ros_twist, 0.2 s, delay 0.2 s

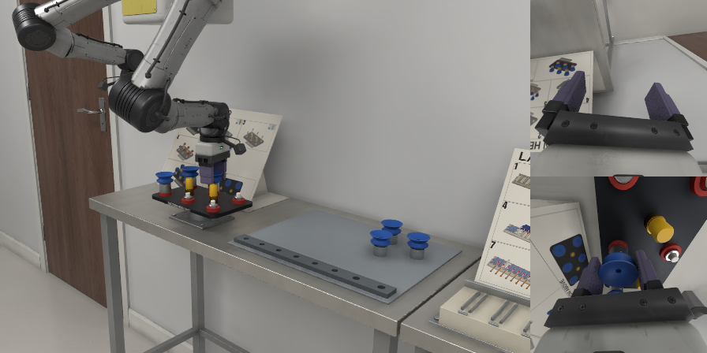R 108 28 106, 0 0 -100, -85 -52 0, 50. L 24 475 231, 0 0 -100, 0 100 0, 94. Base. Camera -478 -1253 489, 49 83 -26, 86 -50 1

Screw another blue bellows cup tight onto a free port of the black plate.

right_twist: {linear: {x: 0.000, y: 0.000, z: 0.000}, angular: {x: 0.00, y: 0.00, z: 0.00}}
right_gripper: {position: 0.062}
left_twist: {linear: {x: 0.000, y: 0.000, z: 0.000}, angular: {x: 0.00, y: 0.00, z: 0.00}}
left_gripper: {position: 0.094}
cmd_vel: {linear: {x: 0.000, y: 0.000}, angular: {z: 0.00}}
